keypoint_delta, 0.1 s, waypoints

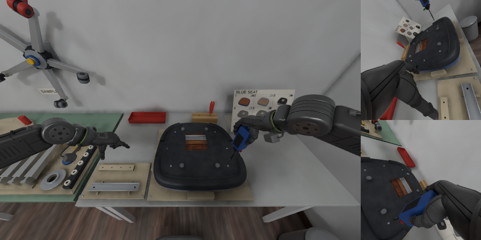R 226 342 286, 0 100 2, -43 -2 90, 37, tips 13 13 105, 18 62 105, 3 62 105, -10 62 102, -23 58 92. L -267 432 281, 0 100 0, -85 0 -53, 61, tips 12 10 103, 13 -89 104, 5 -36 62, -8 -34 56, -18 -33 50. Base. Head 0 42. Camera 1443, 0 67 74, 100 0 0

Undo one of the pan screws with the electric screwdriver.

R501517501494500513506500488t500523495i500488497m500493498r500496499l500500500 L500500500504500503496500498t500500500i500500501m500500500r500500500l500500500 B500500500 E502501
